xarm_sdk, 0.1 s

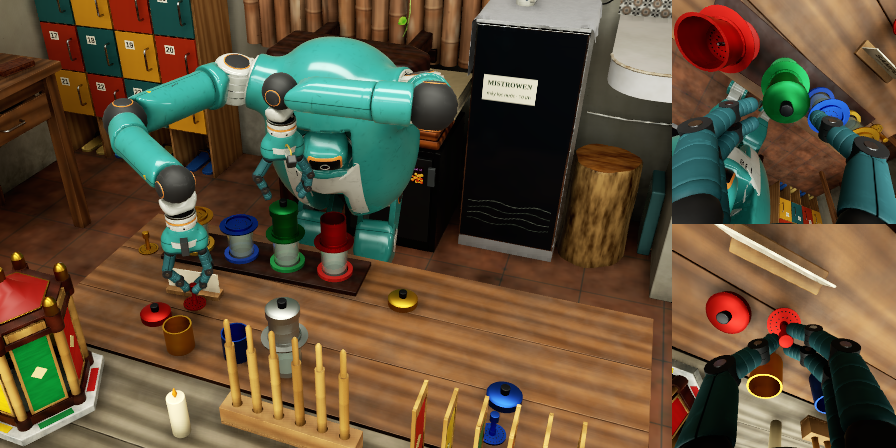R 583 -128 842, 1 0 -100, -50 87 0, 4, tips 0 -12 145, 12 11 147, -12 6 146. L 369 -1 963, -5 -5 -100, 55 -84 1, 54, tips 0 36 146, 12 -35 147, -12 -35 147. Base. Camera 1580 525 1723, -80 -27 -54, -31 95 -2
right.set_servo_cartesian([583.1, -128.0, 841.7, -179.8, 0.3, -150.1])
right.set_gripper_position(25)
right.move_thumb(0.0, -12.3, 145.1)
right.move_index(11.5, 10.6, 146.7)
right.move_middle(-11.5, 6.3, 146.2)
left.set_servo_cartesian([369.1, -1.4, 962.5, 179.3, 4.2, 33.0])
left.set_gripper_position(365)
left.move_thumb(0.0, 36.5, 145.7)
left.move_index(11.5, -34.7, 146.8)
left.move_middle(-11.5, -34.9, 147.1)
base.move(0.0, 0.0, 0.0)

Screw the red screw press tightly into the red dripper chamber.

right.set_servo_cartesian([573.3, -117.6, 881.7, -179.8, 0.3, -146.6])
right.set_gripper_position(0)
right.move_thumb(0.0, -1.1, 139.9)
right.move_index(11.5, -1.4, 141.7)
right.move_middle(-11.5, -0.7, 143.2)
left.set_servo_cartesian([372.7, 19.9, 977.7, 179.5, 10.3, 36.5])
left.set_gripper_position(523)
left.move_thumb(0.0, 46.9, 145.5)
left.move_index(11.5, -46.9, 146.6)
left.move_middle(-11.5, -47.1, 146.9)
